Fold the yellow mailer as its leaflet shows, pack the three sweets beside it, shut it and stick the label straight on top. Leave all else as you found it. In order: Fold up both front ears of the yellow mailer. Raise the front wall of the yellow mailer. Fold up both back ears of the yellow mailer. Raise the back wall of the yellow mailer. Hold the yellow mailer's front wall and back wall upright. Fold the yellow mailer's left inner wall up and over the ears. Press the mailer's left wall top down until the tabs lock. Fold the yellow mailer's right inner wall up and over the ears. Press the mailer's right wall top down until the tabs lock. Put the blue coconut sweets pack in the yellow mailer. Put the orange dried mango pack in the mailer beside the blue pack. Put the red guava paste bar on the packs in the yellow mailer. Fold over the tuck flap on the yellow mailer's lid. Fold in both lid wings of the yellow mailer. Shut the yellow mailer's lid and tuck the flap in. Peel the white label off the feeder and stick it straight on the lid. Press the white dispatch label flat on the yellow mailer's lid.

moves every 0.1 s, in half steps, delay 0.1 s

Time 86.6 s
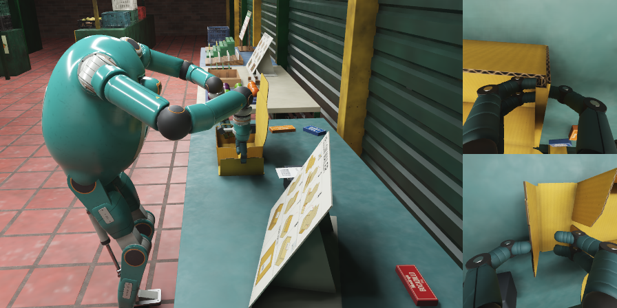C522 R507637585501598518494482598032t500479625i512528630m488527630e460581516 L496647670526597497494504600004t500513629i512492630m488492630e445587737

R500518448520500502500t500495505
R503534434530500503500t500494505
R502544439536500501500
R504554451538500501500t500497502
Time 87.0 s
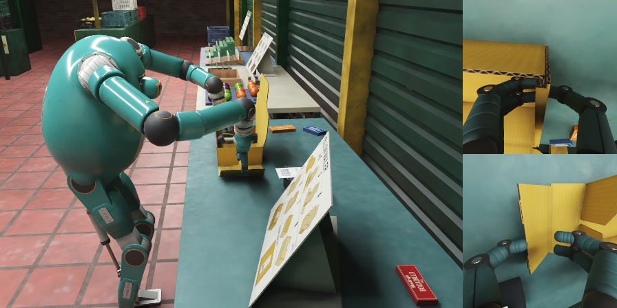C522 R508643573499593536494464593038t500472631i512528630m488527630e449584506 L496647669526596497495505600004t500513629i512492630m488492630e445587737

R504552465532500501500t500498499
R501532483519500500500t500499498
R501510496
hold
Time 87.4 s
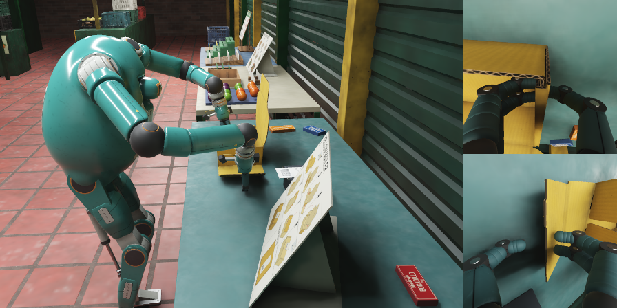C522 R508650569499586551494449586039t500471630i512528630m488527630e444589504 L496646669526596497495505600004t500513629i512492630m488492630e445587737

hold
R497500524505500496500
R495498545509500495500
R495486552507500496500
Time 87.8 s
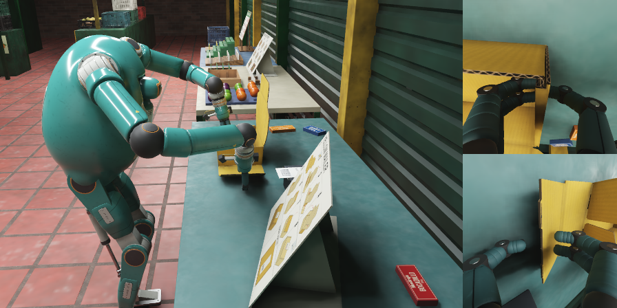C522 R508649574500585553493447585040t500471629i512528630m488527630e444590505 L496647669526597497495505600004t500513629i512492630m488492630e445587737

R496472549e513494507
R498450549502500499500e519480507
R496434549
R496426554t500501500
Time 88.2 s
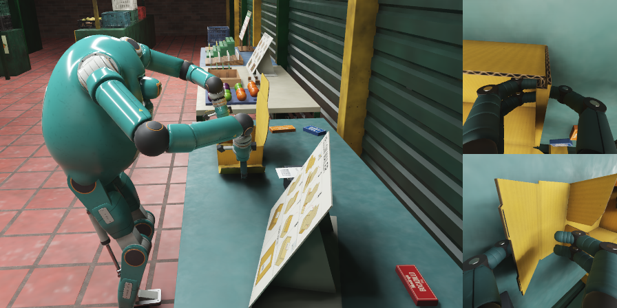C522 R507642583502584554493446584040t500470629i512528630m488527630e446589506 L496646669526596497494505600004t500513629i512492630m488492630e445587737

R496432560
R496440568
R495452577
R494466581496500499500t500502500
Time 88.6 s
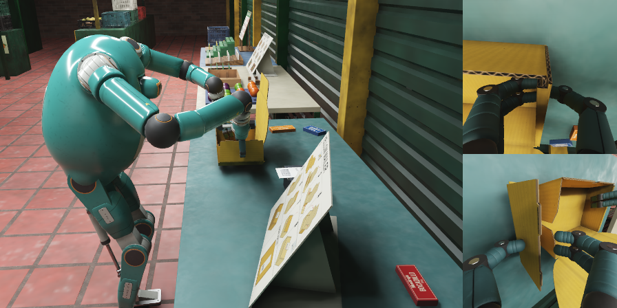C522 R506627599502584554493446584040t500470630i512528630m488527630e455585512 L496647669526597497494505600004t500513629i512492630m488492630e445587737

R495478579492500500500
R497490564489500499500t500502500
R498498549489500499500
R497502539489502499500
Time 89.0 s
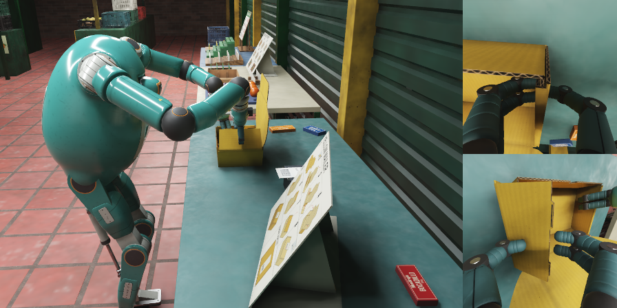C522 R506624611502587549492452587039t500472630i512528630m488527630e462584521 L496647669526596497495505600004t500513629i512492630m488492630e445587737

R498504534492502500500
R498502526
R499498509502500499500
R496482468519498500500
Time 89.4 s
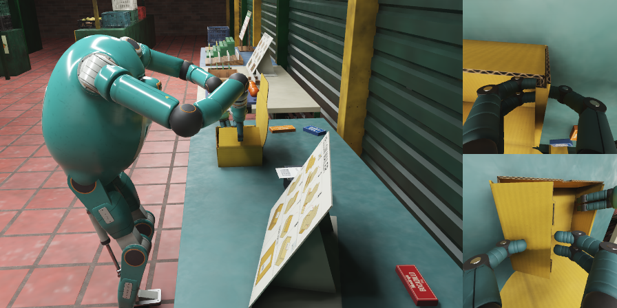C522 R505624618502589545493456589038t500472629i512528630m488527630e467583528 L496647669526596497495505600004t500513629i512492630m488492630e445587737

R493468429536498501500t500499500
R492466400540498502500
R491472390536498501500
R493488383528498502500
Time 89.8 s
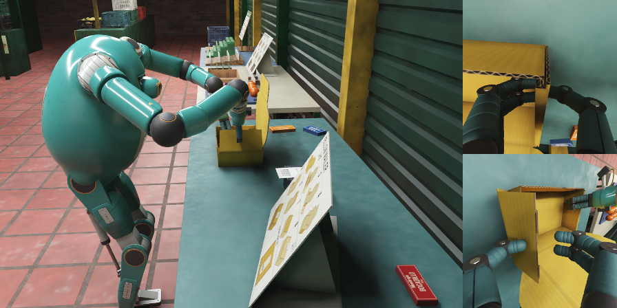C522 R503617599501575566493434575039t500471629i512528630m488527630e451585508 L496647669526596497495505600004t500513629i512492630m488492630e445587737

R495504382519500500500e424492436
R497522384513500500500e435492451
R500536391509500501500
R502554418
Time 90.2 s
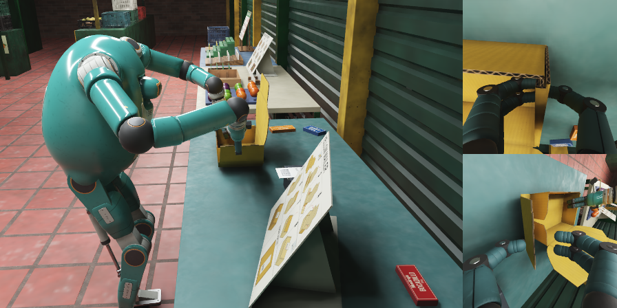C522 R502620575500567574493426567039t500471629i512528630m488527630e436584497 L496646669526596497495505600004t500513629i512492630m488492630e445587737

R504572444
R502584479
R499582504
R499552509
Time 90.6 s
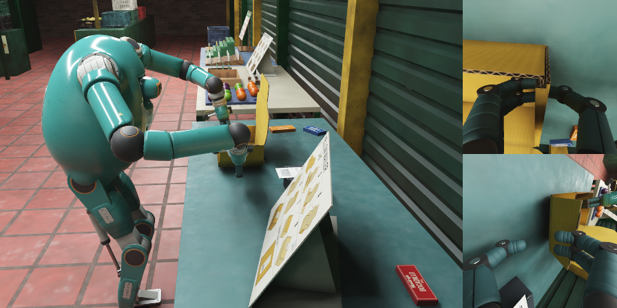C522 R503637568499566575493425566039t500471629i512528630m488527630e433592499 L496647669526597497495505600004t500513629i512492630m488492630e445587737

R499520504
hold
hold
hold
hold
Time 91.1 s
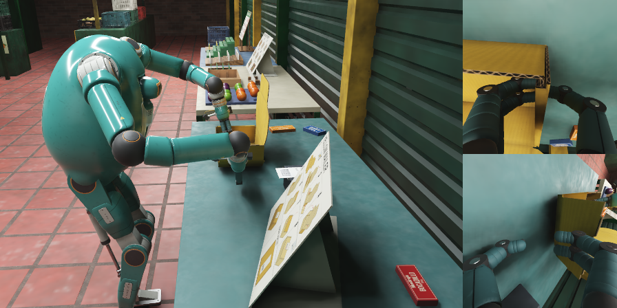C522 R503639569500567575493426566039t500471629i512528630m488527630e433593500 L496647669526597497495505600004t500513629i512492630m488492630e445587737

R500498500
hold
R502498499
hold
hold
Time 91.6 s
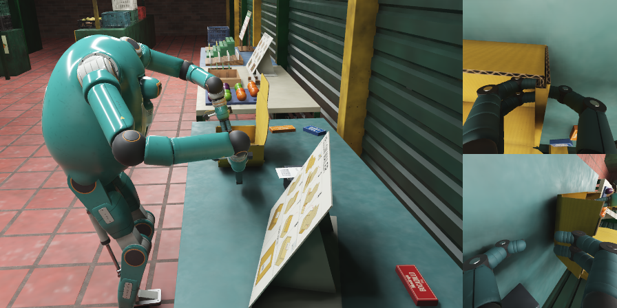C522 R503639569500567574493426567039t500471629i512528630m488527630e433593499 L496647669526597497495505600004t500513629i512492630m488492630e445587737

hold
R497496539
R495492577e521504514
R493490592
R495490592
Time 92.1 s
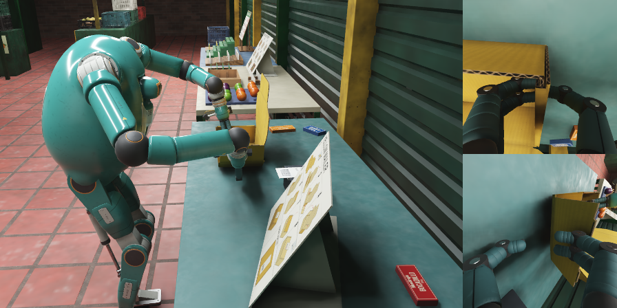C522 R502638579500567574493426567039t500471629i512528630m488527630e437594502 L496647669526597497495505600004t500513629i512492630m488492630e445587737

R494492588
R494492581i500500501
R495494573
R495496566
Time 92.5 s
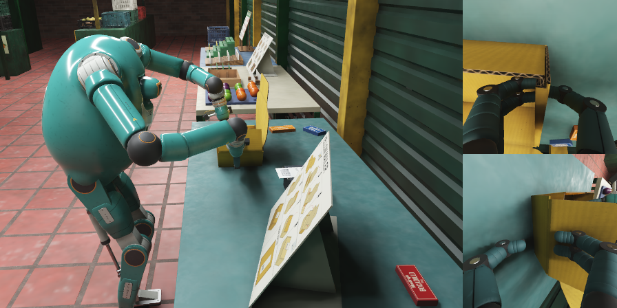C522 R501636597500567574493426567039t500471629i512528631m488527630e443597509 L496647669526597497495505600004t500513629i512492630m488492630e445587737

R496500562
R496502556498498501500
R497506539485500498500
R498512520470502499500i500501502
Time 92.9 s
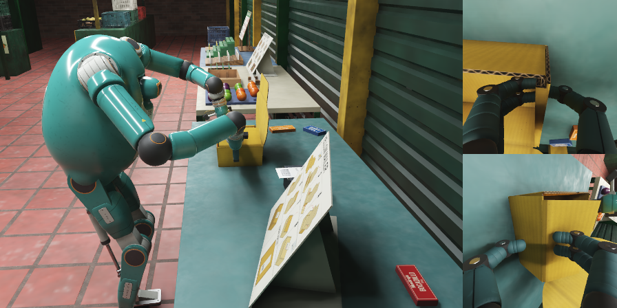C522 R501636609499568573493427568038t500471629i512525629m488527630e449598515 L496647670526597497495504600004t500513629i512492630m488492630e445587737

R498514507461502497500t500503499i500499501m500498499
R497516505461502497500t500504499i500498501m500497499
R497516503461502495500
R498516501461502495500
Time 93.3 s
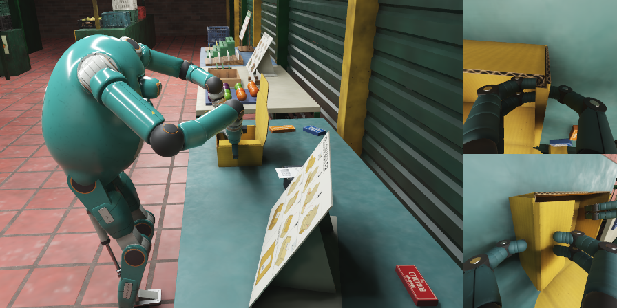C522 R500638611501583556492444582035t500473629i512526629m488526630e455594518 L496647670526597497495505600004t500513629i512492630m488492630e445587737

R497516499461502495500i500497500m500499500
R497518497464504492500t500501500i500497500
R498516494468504491500m500499500
R498516492472502490500t500502499m500499500
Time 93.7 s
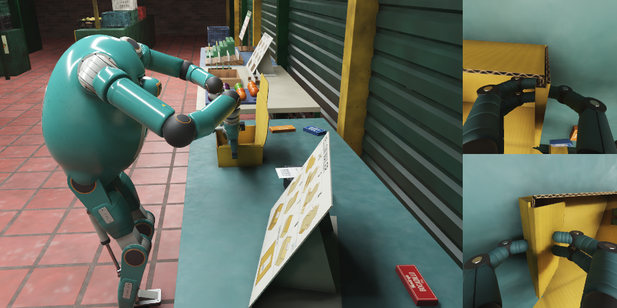C522 R500641610507595530493471595032t500475629i512525629m488524629e464589527 L496647669526596497495505600004t500513629i512492630m488492630e445587737

R498516492479502488500i500497500m500499500
R497516490487502485500t500501500m500499500
R497512490493502485500m500499500
R498510492496500489500t500501500i500497500m500498500
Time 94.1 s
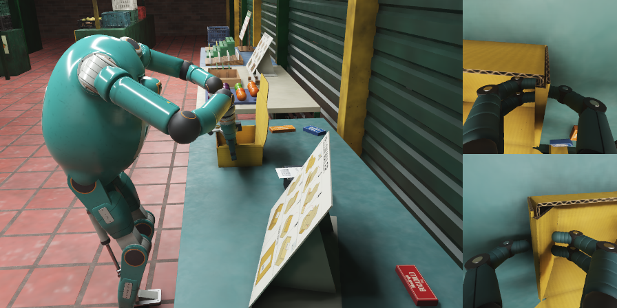C522 R500644609517597517492484598030t500477628i512524629m488523629e465589528 L496647669526596497495505600004t500513629i512492630m488492630e445587737

Rt500502500
Rt500503500i500496500m500498500
R500500500i500496500m500497500 L500500500
R499502498499500496500t500503499i500495499
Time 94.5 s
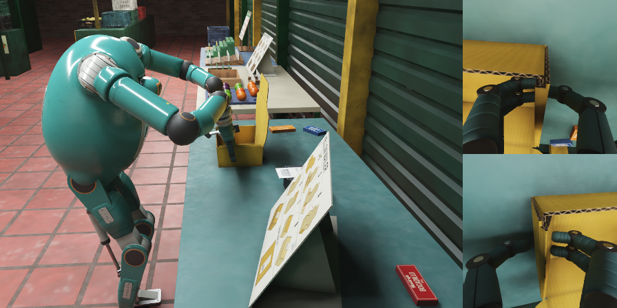C522 R500645608520597516491486599026t500479628i512523630m488522629e464590528 L496647669526596497495505600004t500513629i512492630m488491630e445587737

R498506494500500492500t500503499i500494499m500496499
R498508492500500492500t500504499i500494499m500496499
Ri500494499m500496499
Rt500503499i500493499m500495499
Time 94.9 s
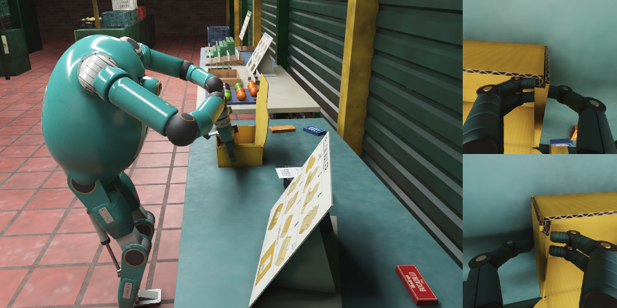C522 R499645608525596516491486599020t500483627i512521629m488519629e463590527 L496647669526596497495505600004t500512629i512491630m488491630e445587736

Rt500503499i500493499
Rt500504498i500492498m500495498
Rt500504499i500492498m500494498
Rt500504499i500491498m500493498
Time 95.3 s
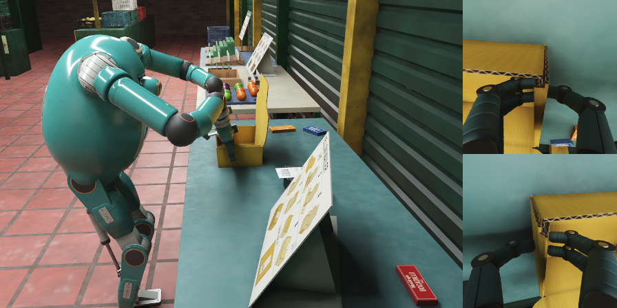C522 R499645608525596516491486599016t500485626i512519629m488517629e463590527 L496647669526596497495505600004t500512629i512491630m488491630e445587736

Rt500505498i500491497
Rt500506498i500490497m500492497
Ri500489496m500492496
Rt500507497m500491496
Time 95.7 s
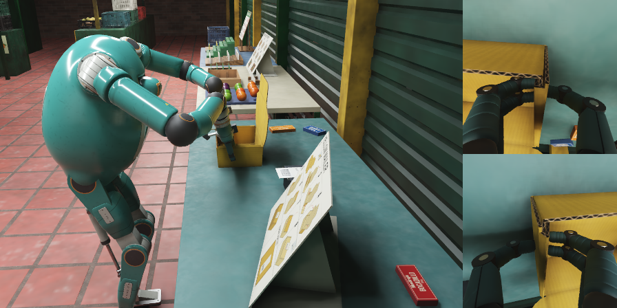C522 R499645608525596516491486599014t500486627i512518630m488517630e463590527 L496647669526596497495505600004t500512629i512491630m488491630e445587736

hold
Ri500488495m500490495
Rt500508496
L500500500
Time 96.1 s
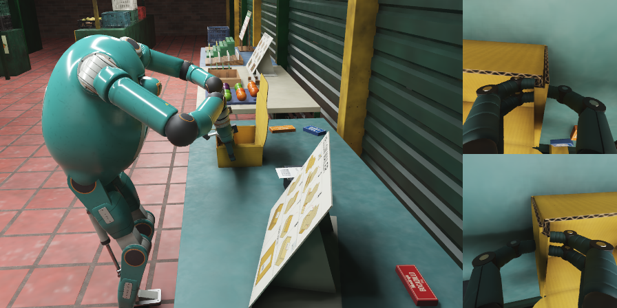C522 R499645608525596516491486599013t500487627i512518630m488516630e463590527 L496647669526596497495505600004t500512629i512491630m488491630e445587736

hold
Rt500509496i500487494m500489495
Rt500510495i500486493m500488494
hold
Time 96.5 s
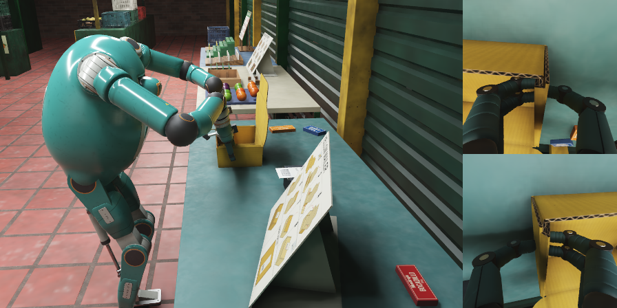C522 R499645608525596515491486599013t500487627i512517630m488516630e463590527 L496647669526596497495505600004t500512629i512491630m488491630e445587736

hold
Rt500511494i500485492m500487493
hold
Lt500488492i500510494m500510494
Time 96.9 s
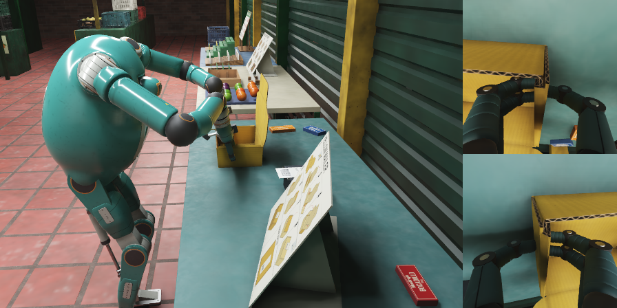C522 R499645608525596515491487599012t500487626i512517630m488515630e463590527 L496647669526596497495505600004t500512629i512491630m488491630e445587736

Rt500512494i500484492m500486493 Lt500496498i500503498m500503498
Lt500501500i500499500m500499500
Lt500503500i500498500m500498500
Lt500504500i500497500m500497500
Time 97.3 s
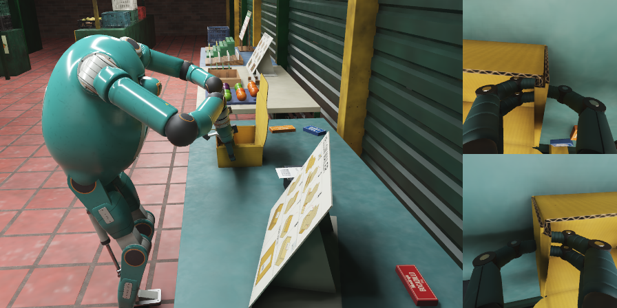C522 R499645608525596515491487599011t500487626i512516631m488515630e463590527 L496647669526596497495505600006t500513629i512490631m488490631e445587736

Lt500504500i500495500m500495500
Lt500506500i500491500m500491500
Lt500504500i500493500m500493500
Li500496500m500496500
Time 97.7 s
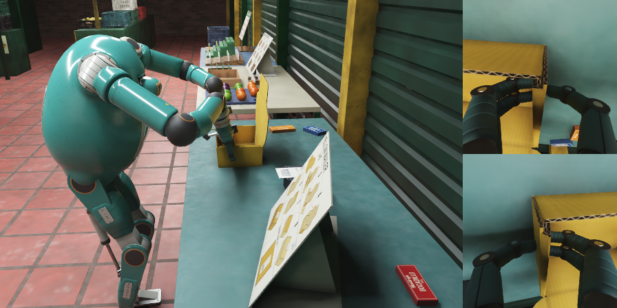C522 R499645607525596515491487599010t500487627i512516631m488515630e463590527 L496647669526596497495505600019t500519629i512483631m488483631e445587736

Lm500499500
L502494499t500504500i500496500m500497500
L506466500495502504500t500509501i500491500m500492500
L510440499490504509500i500492500m500492500
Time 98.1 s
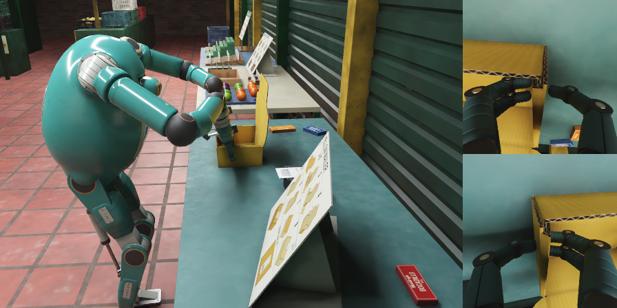C522 R499645607525596515491487599010t500487627i512516631m488515630e463590527 L496646669526596497495505600024t500521629i512480631m488480631e445587736

L515430493488506510500
Ri500485491m500486492 L519436480487508510500t500502500
L525444459486512509500
L533454437484514509500
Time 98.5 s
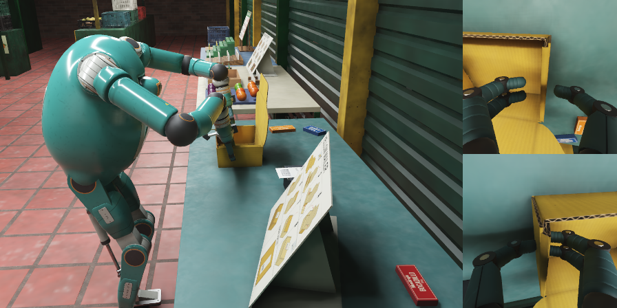C522 R499645607525596515491487599010t500487627i512515631m488514630e463590527 L499631666518597486499514599040t500529630i512472631m488472631e449580735

L539464417481516508500
L543472403481518508500
L542480399483518507500
L538484400485518505500
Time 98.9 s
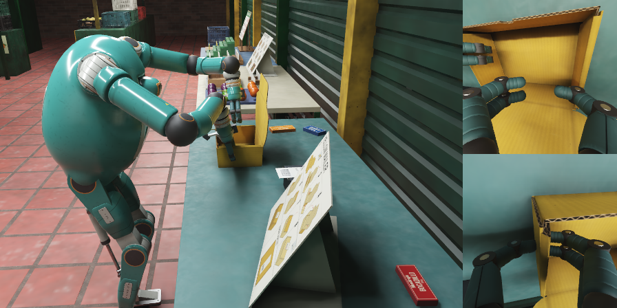C522 R499645607525596515491487599010t500488627i512515631m488514630e463590527 L507624647510596472510527596040t500529630i512472631m488472631e459580721

L531490404486518502500
L524496409490518501500
L517504413496518501500
L512508417498518501500
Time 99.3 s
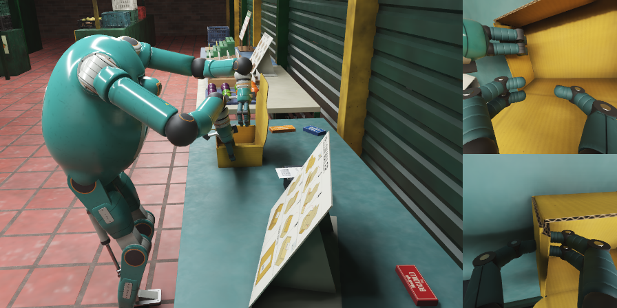C522 R499645607525596515491487599010t500488627i512515631m488514630e463590527 L513622627502593463522535591040t500529630i512472631m488472631e466580703

L511510419499518498500
L509512420499518498500
L509512420499518498500
L507510427499516498500
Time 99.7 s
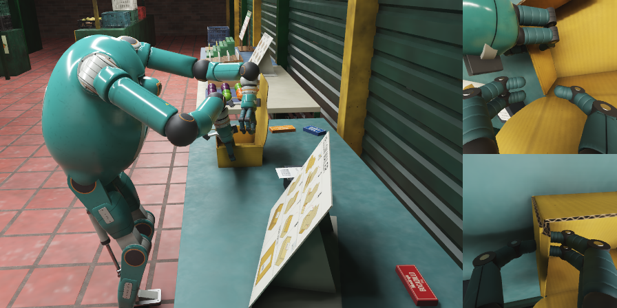C522 R499645607525596515491487599010t500488627i512515630m488514630e463590527 L515625609497593463534536587040t500529630i512472631m488472631e469578685

L505506455
hold
hold
hold
